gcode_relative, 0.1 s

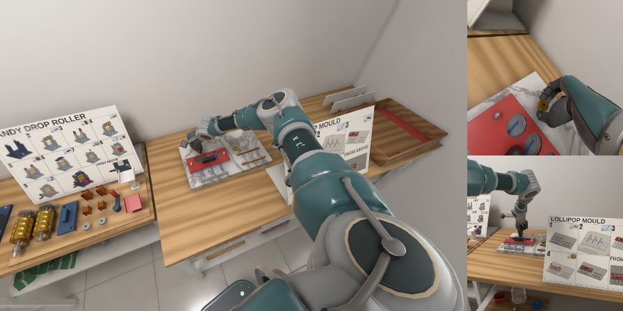R 694 -225 34, 0 -2 -100, 99 16 0, 21, tips 15 28 124, 24 63 125, 6 63 125, -10 40 61, -21 40 55. Base. Head -34 51. Camera 118 -47 701, 52 -35 -78, -56 -83 0

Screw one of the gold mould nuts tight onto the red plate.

G91 G1 X0.0 Y0.0 Z0.0 A0.0 B0.0 C0.0 S5.7
M100 (little) -0.6 -0.3 -1.6
